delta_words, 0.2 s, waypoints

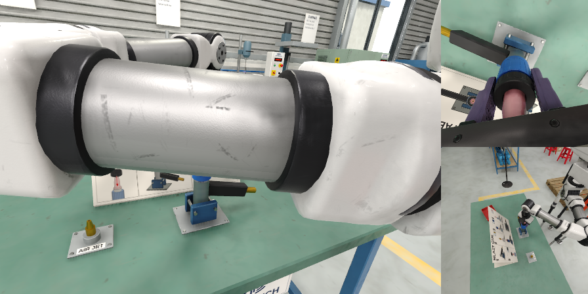R -27 212 454, 1 100 1, -54 1 -84, 45. Base. Camera 373, 2 37 93, 100 -6 0

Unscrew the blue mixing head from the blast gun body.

R left 2 up 1 near 1 ccw 23 close 10 B500500500
